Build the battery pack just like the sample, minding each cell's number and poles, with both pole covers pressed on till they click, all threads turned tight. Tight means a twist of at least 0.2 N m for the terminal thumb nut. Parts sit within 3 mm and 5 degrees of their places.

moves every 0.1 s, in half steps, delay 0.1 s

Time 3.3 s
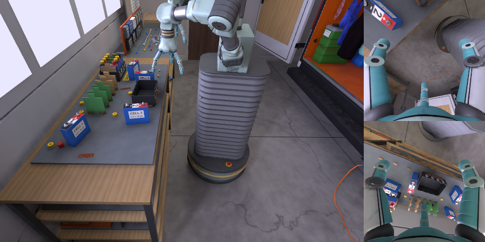C540 R488591560500600500485500401142t500418647i571541647m429541647e503552626 L483602481500600500515500599142t500582647i571459647m429459647e535532435

R503498502 L503498502
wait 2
Re494500501 Le490494500
Re490498503 Le488488498
R503500502e489494504 L502498501e485482496
Re486494504 Le484478495
Re486492504 Le479476494
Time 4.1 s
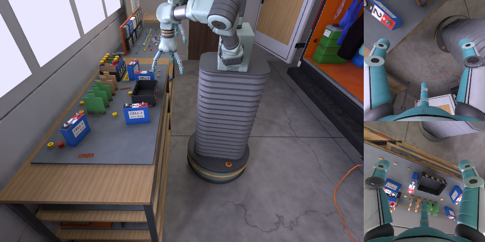C540 R488591560500600500485500401142t500418647i571541647m429541647e502551626 L483602481500600500515500599142t500582647i571459647m429459647e534530434

Re483490505 Le478472493
Re483490505 Le477470494
Re483488505 Le477468494
Re485488506 Le474468495
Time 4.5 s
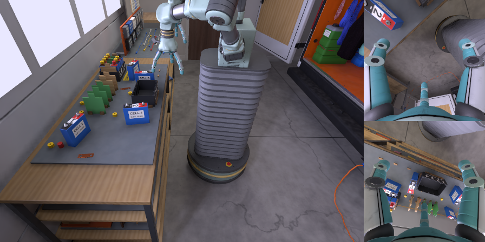C540 R488591560500600500485500401142t500418647i571541647m429541647e499549627 L483602481500600500515500599142t500582647i571459647m429459647e531525433

Re486486504 Le474466495
Re486488504 Le472466496
Re486488504 Le472466496
Re488488503 Le471466498
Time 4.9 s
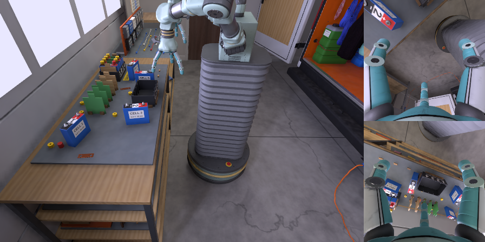C540 R488591560500600500485500401142t500418647i571541647m429541647e497546628 L483603481500600500515500599142t500582647i571459647m429459647e528520432

Re488486503 Le471466498
Re489486504 Le470466499
R504498501e490486503 Le470466499
Re492486504 Le472470500
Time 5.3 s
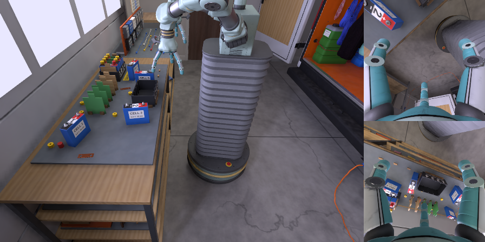C540 R488591560500600500485500401142t500418647i571541647m429541647e496544629 L483603481500600500515500599142t500582647i571459647m429459647e524514432

R502496501e493488502 L503496502e476476501
Re496492502 Le479482501
Re496494502 Le483486502
hold
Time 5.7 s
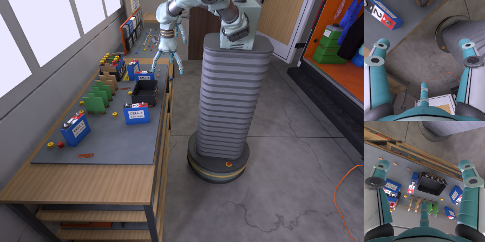C540 R488591560500600500485500401142t500418647i571541647m429541647e495542629 L483603481500600500515500599142t500582647i571459647m429459647e521511432

R504496501
L504496501
hold
hold
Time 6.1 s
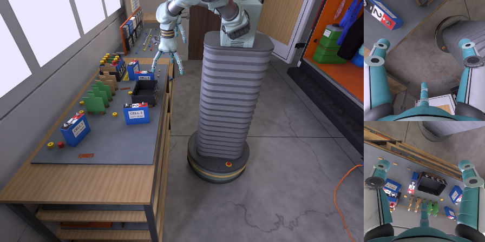C540 R488591560500600500485500401142t500418647i571541647m429541647e495542629 L483603481500600500515500599142t500582647i571459647m429459647e520510432

hold
L504508488
L505522471
L508544442
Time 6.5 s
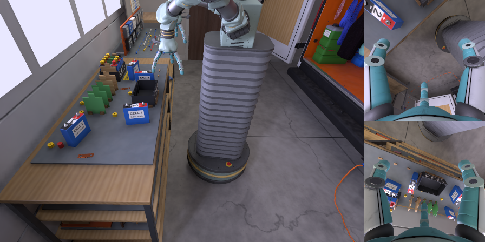C540 R488591560500600500485500401142t500418647i571541647m429541647e495542629 L483604480500600500515500599142t500582647i571459647m429459647e521511430

L509560418
L511574402
L511578399
L510568413
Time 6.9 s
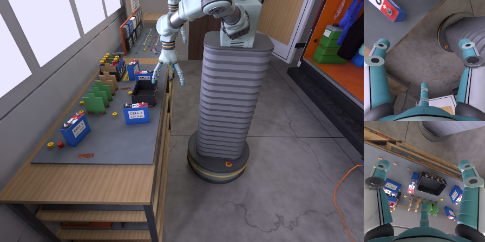C540 R488591560500600500485500401142t500418647i571541647m429541647e495542629 L484615466500600501515499599142t500582647i571459647m429459647e527520422

L509550433
L508530461
hold
L504502495
